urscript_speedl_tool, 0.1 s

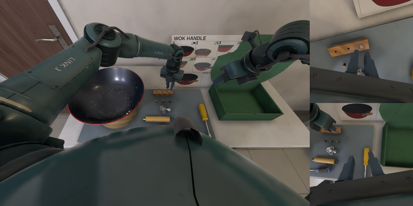R 260 309 322, -11 91 41, 96 0 27, 34. L 87 483 452, 0 100 -2, 89 -1 -45, 15. Base. Head 12 55. Camera 1365, 0 82 57, 100 0 0

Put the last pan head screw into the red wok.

speedl(in_tool([0.000, 0.000, 0.000, 0.00, 0.00, 0.00]), a=5) # right
rq_move(177) # right
speedl(in_tool([0.000, 0.000, 0.000, 0.00, 0.00, 0.00]), a=5) # left
rq_move(221) # left
set_base([0.000, 0.000, 0.00])
set_head([0.00, 0.00])
